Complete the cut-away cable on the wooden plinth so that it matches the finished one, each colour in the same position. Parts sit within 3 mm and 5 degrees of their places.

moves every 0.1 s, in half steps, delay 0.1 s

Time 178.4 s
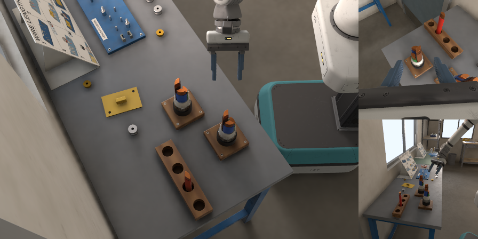C566 R527753394499571430400499501059e589644448

hold
hold
hold
hold
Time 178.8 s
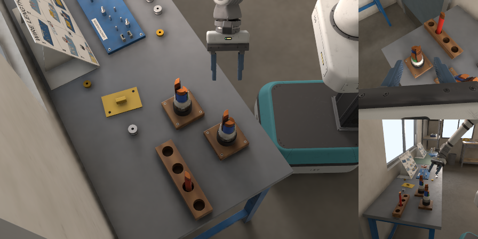C566 R527754394499571430400499501059e589644448

hold
hold
hold
hold
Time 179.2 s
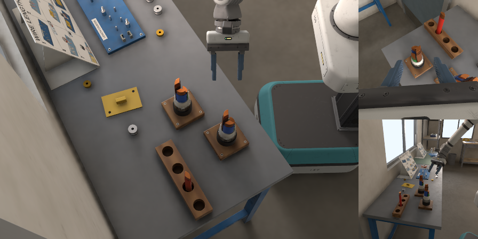C566 R527754394499571430400499501059e589644448

done
